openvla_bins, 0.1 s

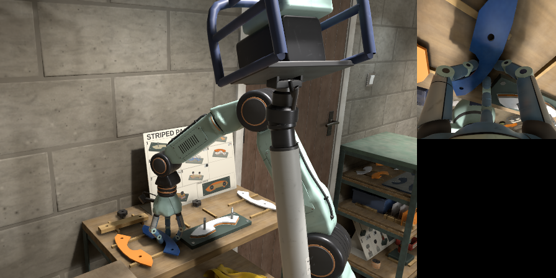R -129 311 1143, -1 96 27, 80 -16 58, 32, tips 0 -26 147, 20 12 147, -20 12 147. Base. Camera 1480, 2 -96 -27

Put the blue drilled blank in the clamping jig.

128 128 128 128 128 128 18 128 132 126 123 125 126 133 125 126 128 128 128
